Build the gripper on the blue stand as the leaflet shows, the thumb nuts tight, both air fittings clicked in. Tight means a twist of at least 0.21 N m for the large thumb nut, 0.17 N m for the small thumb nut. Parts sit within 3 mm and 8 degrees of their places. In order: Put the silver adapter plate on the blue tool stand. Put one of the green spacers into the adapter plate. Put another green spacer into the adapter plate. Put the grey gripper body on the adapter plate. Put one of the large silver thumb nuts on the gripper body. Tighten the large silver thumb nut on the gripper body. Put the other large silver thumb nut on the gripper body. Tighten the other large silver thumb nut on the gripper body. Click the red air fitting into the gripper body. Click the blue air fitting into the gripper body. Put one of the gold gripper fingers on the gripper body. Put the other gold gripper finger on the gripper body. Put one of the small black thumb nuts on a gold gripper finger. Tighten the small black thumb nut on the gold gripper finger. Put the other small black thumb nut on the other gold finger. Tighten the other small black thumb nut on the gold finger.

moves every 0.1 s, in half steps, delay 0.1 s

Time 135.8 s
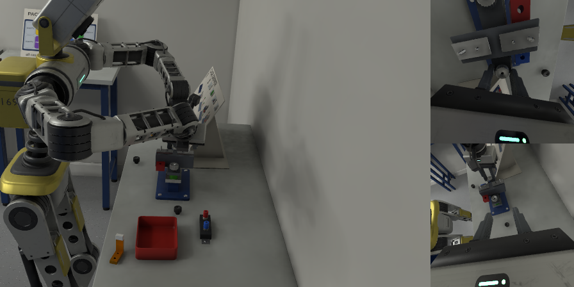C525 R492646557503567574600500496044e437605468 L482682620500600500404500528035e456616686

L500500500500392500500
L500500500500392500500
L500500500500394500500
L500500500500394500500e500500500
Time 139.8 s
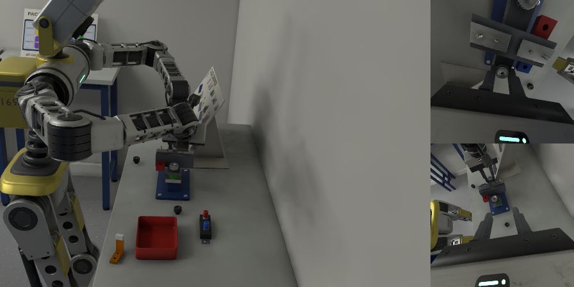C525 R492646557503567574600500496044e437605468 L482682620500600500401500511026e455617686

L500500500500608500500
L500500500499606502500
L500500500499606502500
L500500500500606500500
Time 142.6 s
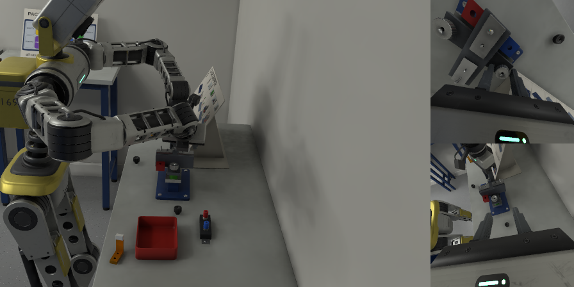C525 R492646557503567574600500496044e437605468 L482682620500600500435500576035e456615685

L500500500500394500500
L500500500500394500500
L500500500500394500500
L500500500500394500500
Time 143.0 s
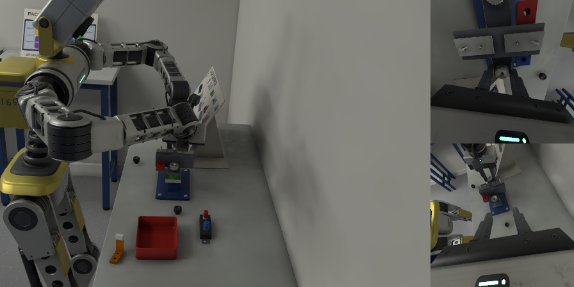C525 R492646557503567574600500496044e437605468 L482682620500600500402500519035e456617686

L500500500500394500500e500498500
L500500500500394500500
L500500500500394500500
L500500500500394500500
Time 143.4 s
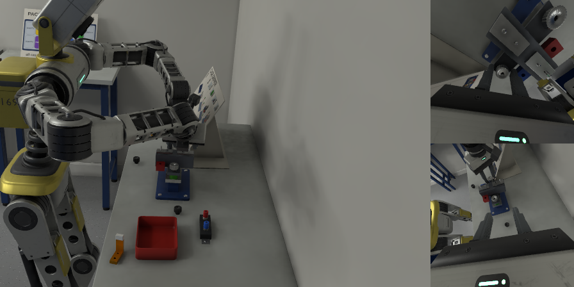C525 R492646557503567574600500496044e437605468 L482682620500600500417500444035e455617686

L500500500502394501500
L500500500502394501500
L500500500501394498500
L500500500501392498500e499502502
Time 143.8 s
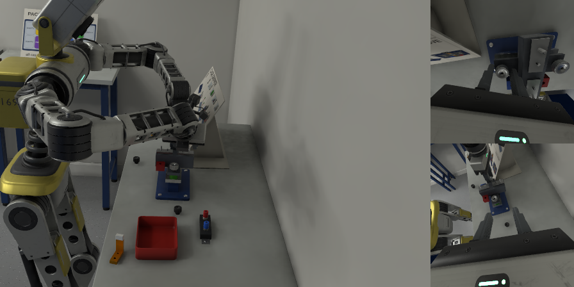C525 R492646557503567574600500496044e437605468 L482682620499600500480500402035e455619686

L500500500500392500500
L500500500500394500500
L500500500500394500500
L500500500500394500500e500500500
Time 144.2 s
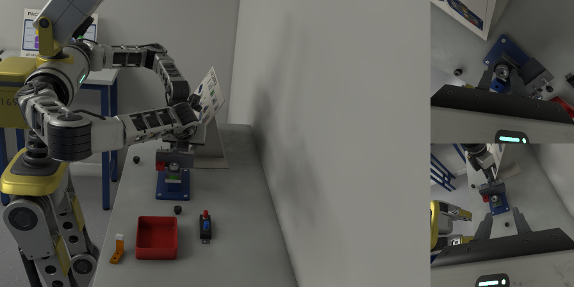C525 R492646557503567574600500496044e437605468 L482682620500600500556500417035e455620686

L500500500500394500500
L500500500500400500500
L500500500500436500500
L500500500
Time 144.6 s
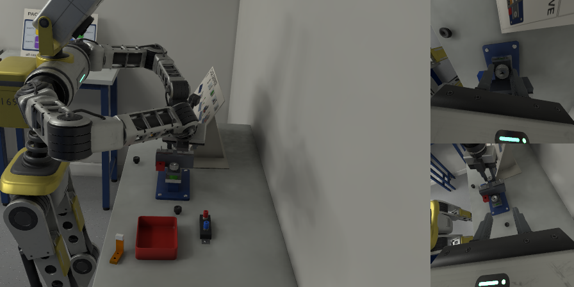C525 R492646557503567574600500496044e437605468 L482682620500600500597500475035e455621686

hold
hold
L500500500500500500465
hold
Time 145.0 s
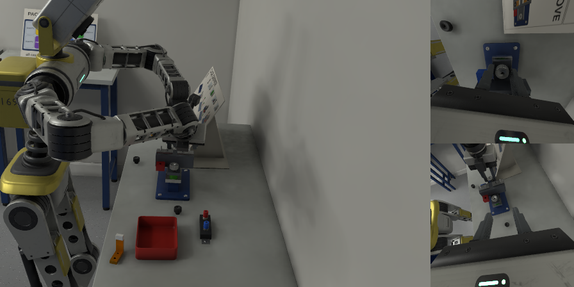C525 R492646557503567574600500496044e437605468 L482682620500600500598500479033e455621686

hold
hold
L500500500500524500500
L500500500500566500500
L500500500500596500500
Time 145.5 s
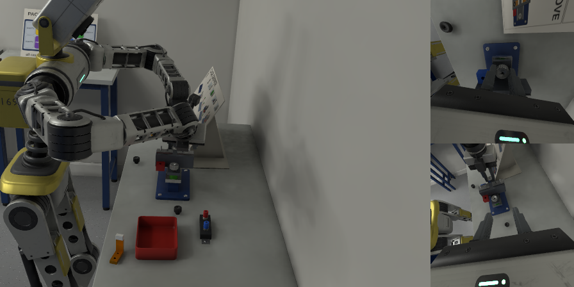C525 R492646557503567574600500496044e437605468 L482682620500600500596500473027e455621686

L500500500500604500500
L500500500500606500500e502486501
L500500500500606500500
L500500500500606500500
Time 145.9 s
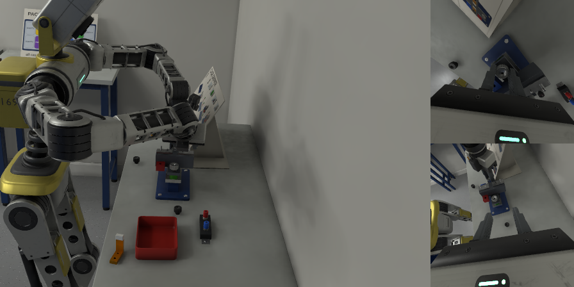C525 R492646557503567574600500496044e437605468 L482682620500600500554500416027e455619686

L500500500500606500500
L500500500500608500500
L500500500500608500500
L500500500500606500500
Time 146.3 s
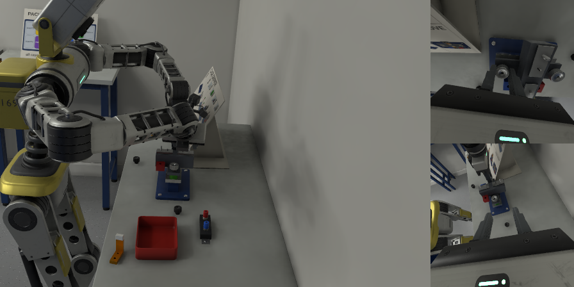C525 R492646557503567574600500496044e437605468 L482682620500600500478500402027e455619686

L500500500500606500500e502492497
L500500500500606500500
L500500500500606500500
L500500500500606500500
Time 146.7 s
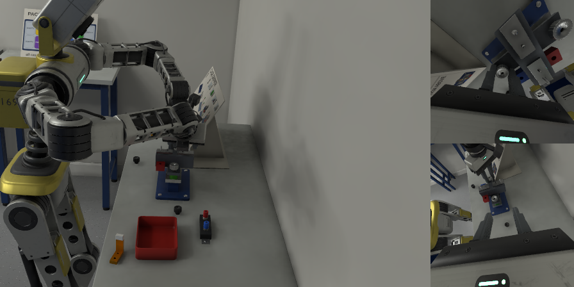C525 R492646557503567574600500496044e437605468 L482682620500600500411500454027e455617686

L500500500500606500500
L500500500500608500500
L500500500500608500500e502492497
L500500500500606500500
